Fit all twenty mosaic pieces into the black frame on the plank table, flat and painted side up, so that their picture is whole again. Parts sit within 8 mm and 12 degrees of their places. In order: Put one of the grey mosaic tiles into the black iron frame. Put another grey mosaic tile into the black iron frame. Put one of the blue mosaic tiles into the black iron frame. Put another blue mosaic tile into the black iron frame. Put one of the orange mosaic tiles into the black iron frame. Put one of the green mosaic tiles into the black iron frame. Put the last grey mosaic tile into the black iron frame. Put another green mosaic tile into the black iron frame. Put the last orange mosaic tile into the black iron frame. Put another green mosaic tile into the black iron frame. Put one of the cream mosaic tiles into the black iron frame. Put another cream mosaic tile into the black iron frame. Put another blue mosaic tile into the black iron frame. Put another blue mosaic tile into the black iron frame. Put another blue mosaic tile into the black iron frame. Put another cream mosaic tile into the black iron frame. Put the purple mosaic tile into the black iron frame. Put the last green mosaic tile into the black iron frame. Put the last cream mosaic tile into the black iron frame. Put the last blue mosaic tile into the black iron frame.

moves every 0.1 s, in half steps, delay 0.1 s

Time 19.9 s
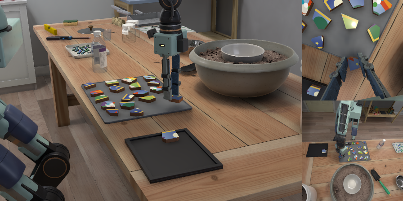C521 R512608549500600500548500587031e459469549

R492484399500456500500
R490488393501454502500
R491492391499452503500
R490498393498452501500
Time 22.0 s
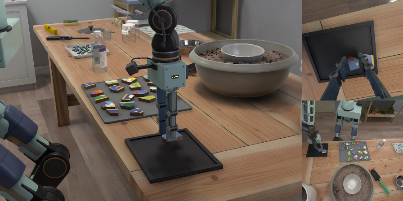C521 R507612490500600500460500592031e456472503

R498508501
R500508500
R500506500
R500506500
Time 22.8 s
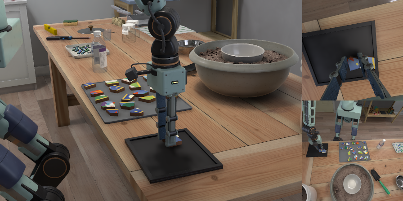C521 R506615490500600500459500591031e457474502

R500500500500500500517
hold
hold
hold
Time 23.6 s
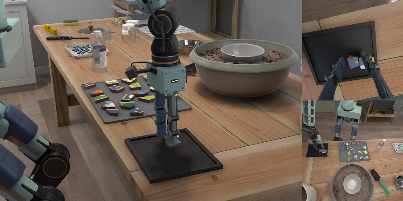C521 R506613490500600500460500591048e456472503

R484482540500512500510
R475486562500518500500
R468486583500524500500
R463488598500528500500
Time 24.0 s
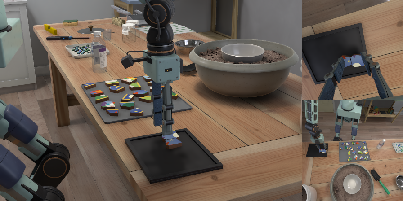C521 R502609501501600500469500595058e455465512

R458490608501530502500
R457492613501532502500
R460494610500532500500
R458498610500532500500
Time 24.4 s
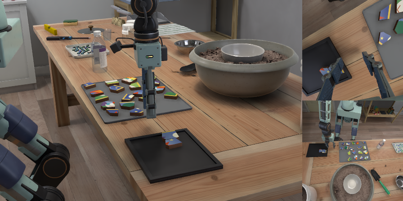C521 R494607524501600500492500600058e453459530

R458500610501532502500
R458500608501532502500
R458502610500532500500
R458504610502530499500
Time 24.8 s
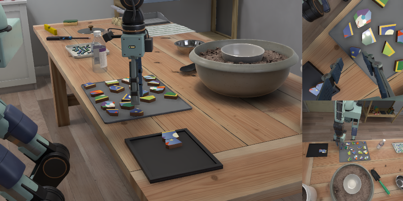C521 R484607548500600500517500599058e449457549

R458506610503530501500
R458506610501532502500
R458508610500532500500
R458512610502532499500
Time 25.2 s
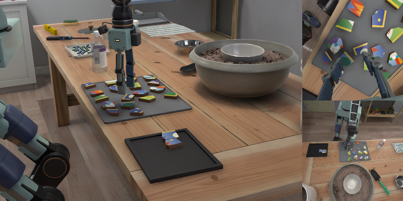C521 R475608572500600500539500592058e442457568

R460514603502530499500
R466516589500524500500
R473516569500518500500
R484516544502512499500
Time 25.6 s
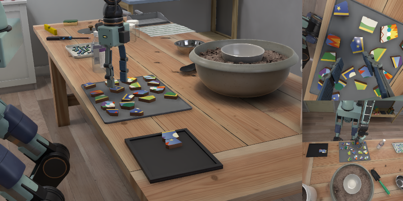C521 R467611593500600499557500582058e434461584

R492512524502508499500
hold
hold
hold
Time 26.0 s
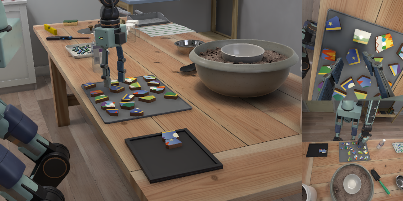C521 R465614598501600500562500579058e433463586

R500500500
R500502500
R500510500
R500518500
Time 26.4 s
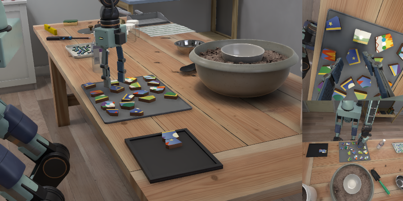C521 R465614598500600500562500579058e434463586

R500520500
R501514502500500500475
R501508502
R500502500
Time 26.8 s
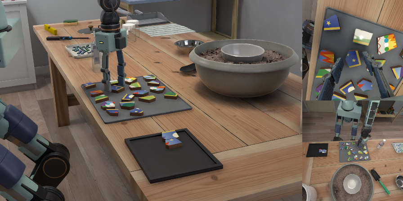C521 R465618598500600500562500579049e436466587

hold
hold
hold
R500498500500500500491
R500484500
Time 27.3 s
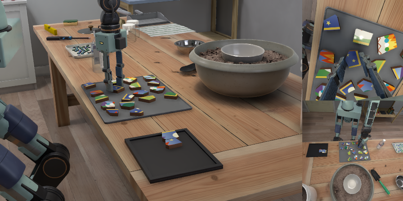C521 R465618598500600500562500579040e436466587

R502472499
R506472487
R513478472500504500500
R524482449501508502500
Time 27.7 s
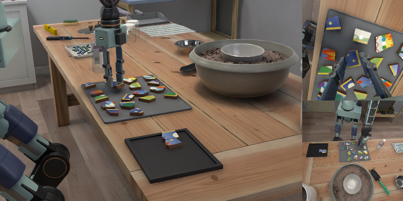C521 R466613596501600500562500579040e434461584

R535482430501510502500
R544484410500512500500
R548486396498514501500
R549488393498514501500
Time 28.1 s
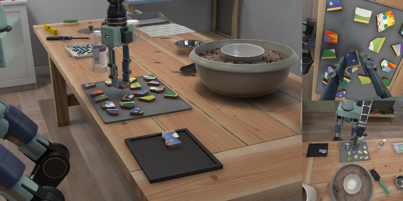C521 R474609580500600501568500573040e441458571

R552488390499514498500
R551492393499514498500
R553494392498514501500
R553496392498514501500
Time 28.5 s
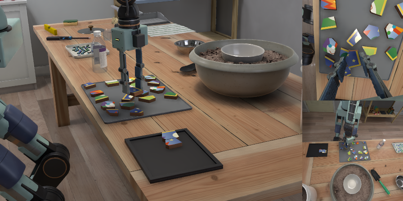C521 R485607556500600500575500566040e448458557

R551496393499514498500
R551496393499514498500
R551498393500514500500
R552500395500514500500
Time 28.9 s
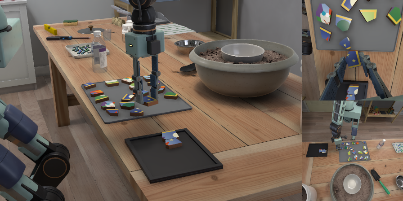C521 R497606533500600500582500557040e455462544

R553500392499514498500
R550502395499514498500
R551504393499514498500
R552506390499514498500
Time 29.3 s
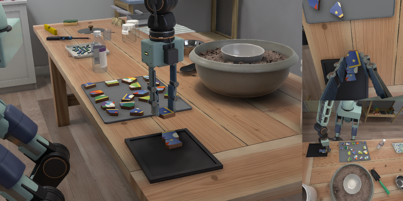C521 R508606510500600501588500548040e460468531

R552508390497514499500
R554510394497514499500
R551512397499514498500
R544514408499512498500
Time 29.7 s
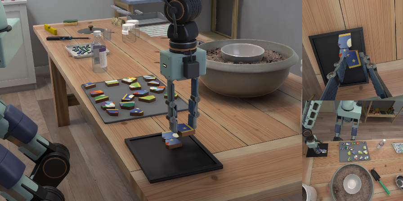C521 R519608486499600500592500539040e466481519

R538516423499510498500
R526516448499508498500
R516514467
R507508485
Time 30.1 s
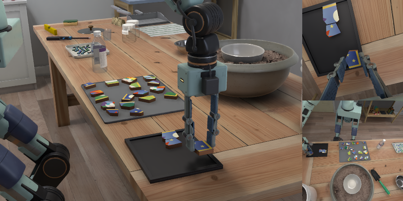C521 R526612471500600500595500532040e469491511

hold
hold
hold
R501502502
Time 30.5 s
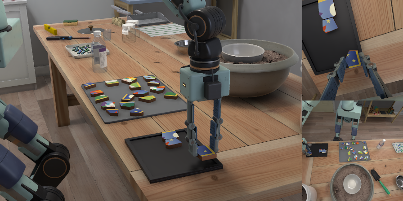C521 R527612470500600500595500532040e469491511

R501504502
R501506502
R501508502
R500510500
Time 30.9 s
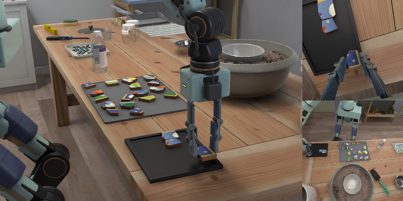C521 R527613470500600500595500532040e469492511

R500510500
R500508500
R500508500
R500508500
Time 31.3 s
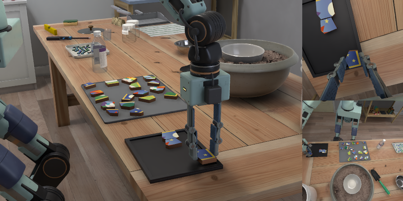C521 R527615470500600500595500532040e469494511

R500508500
R500506500
hold
hold
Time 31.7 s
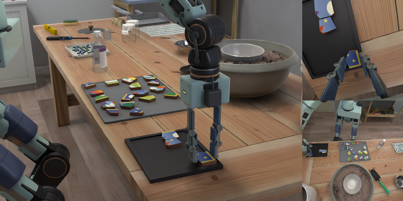C521 R527617470500600500595500532040e470495510

hold
R500500500500502500510
R500500500500502500506
hold
hold
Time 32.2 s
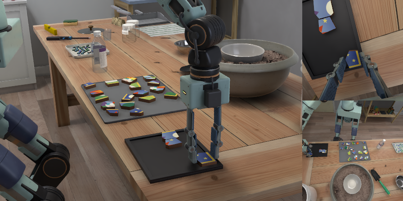C521 R527617470500600500595500531046e470495510

R500494500
R500482500
R498474507500494500500
R494476519500488500500
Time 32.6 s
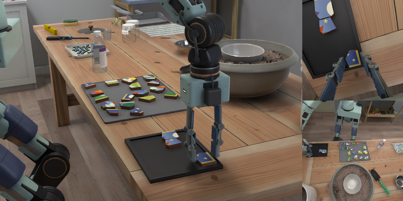C521 R527614470500600500595500532046e469492511

R485482541500478500518
R477484567500464500500
R471484591501452502500
R463486606501442502500
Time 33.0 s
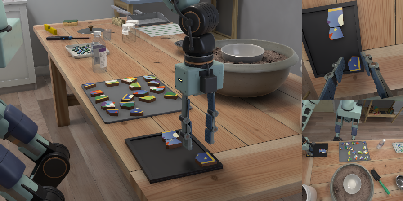C521 R523610481501600500586499551058e466481518

R460490614501436502500
R459492618500434500500
R458494621501434502500
R459494618501436502500
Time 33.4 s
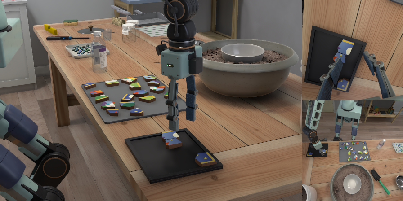C521 R515608507501600500552499585064e461470528

R461496618501436502500
R459498618501436502500
R457502619501434502500
R459502618500434500500
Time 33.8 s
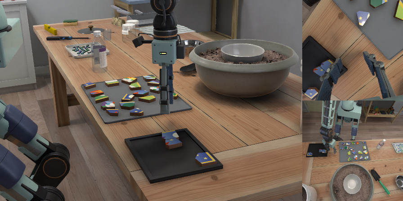C521 R506608532500600500506500600064e457464538

R459504618500436500500
R459506618501436502500
R459508618501436502500
R459510618502436499500
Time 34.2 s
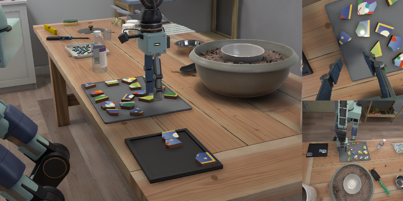C521 R497609558500600500457500590064e454463550

R461514611502440499500
R468516594501448502500
R477516572501460502500
R483516548500474500500
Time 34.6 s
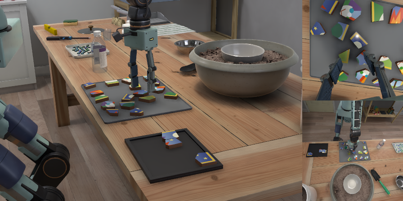C521 R489612581500600500423500564064e453465561

R492512524500488500500
R499504509502496499500
R501500502
hold
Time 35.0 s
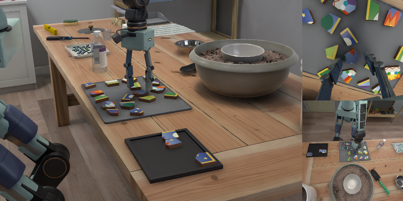C521 R487614585500600500418500557064e453466563

hold
R501510497
R501518497
R502520499
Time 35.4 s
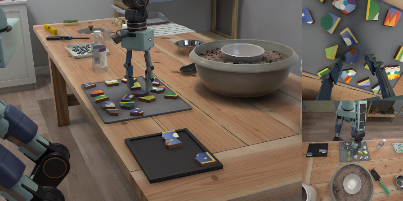C521 R487615585500600500418500557064e454468563

R500514500500500500475
hold
R500502500
hold
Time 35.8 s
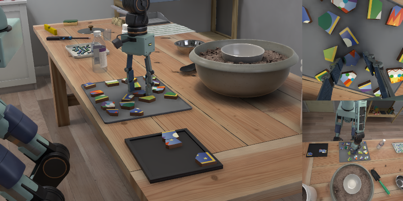C521 R488617585500600500418500557050e455469563

hold
hold
R500498500500500500492
R500486500
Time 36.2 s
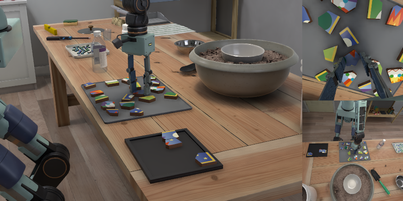C521 R488617585500600500418500557045e455469563

R499474498
R504470486500504500500
R509476471500508500500
R515480448500514500500
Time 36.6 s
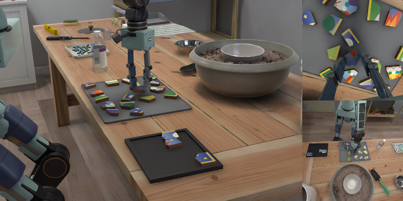C521 R489612582501600500420500560045e453465560

R520480425498522501500
R526482406501528502500
R532484393501532502500
R531488389500532500500
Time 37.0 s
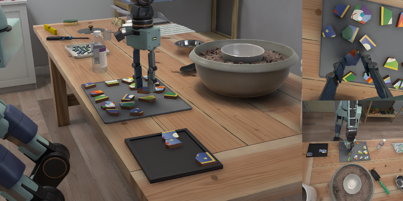C521 R494608563500600501433499574045e454462548

R531490389497532499500
R531492389498532501500
R533494384500532500500
R532498387500532500500
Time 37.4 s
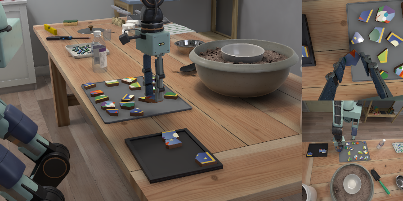C521 R501606538500600500453499588045e456462534

R531500389499532498500
R532500387497534499500
R532502387497534499500
R532504387500532500500
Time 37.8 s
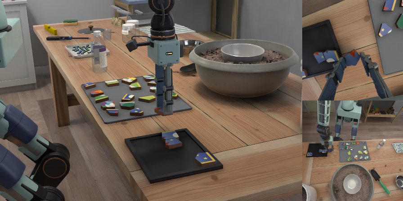C521 R508606514500600500477500597045e457465522

R531508389500532500500e512532451
R532510387499532498500e514536455
R531512389497532499500
R527514401499528498500
